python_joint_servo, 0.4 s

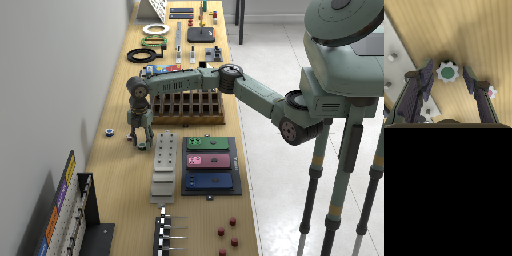R joints 57 95 -88 80 95 -93 -47, 795 -174 27, 0 0 -100, 94 -34 0, 50. Torso joints 617. Base. Camera 591 1365 1120, 0 -83 -55, -100 0 -1
arm.servo_j([0.996, 1.660, -1.530, 1.393, 1.650, -1.629, -0.821])
arm.gripper.move(0.050)
torso.move(0.617)
base.move(0.000, 0.000, 0.000)

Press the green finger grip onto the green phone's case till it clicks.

arm.servo_j([0.997, 1.656, -1.531, 1.395, 1.646, -1.625, -0.820])
